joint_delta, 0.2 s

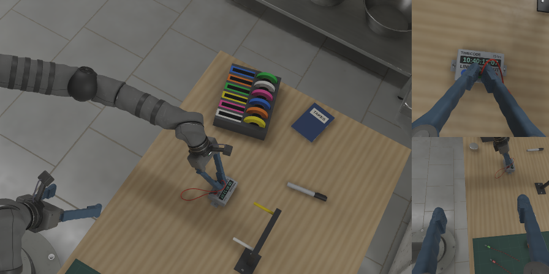R joints 67 54 -25 143 -125 111 -21, 403 -145 1199, 50 52 -69, 84 -48 25, 124. L joints 72 8 -61 41 -137 70 -27, 815 59 905, 46 -31 -84, -56 -83 0, 5. Camera 541 -785 2615, 12 50 -86, 99 -3 12

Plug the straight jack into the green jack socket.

L501500500499500501500515
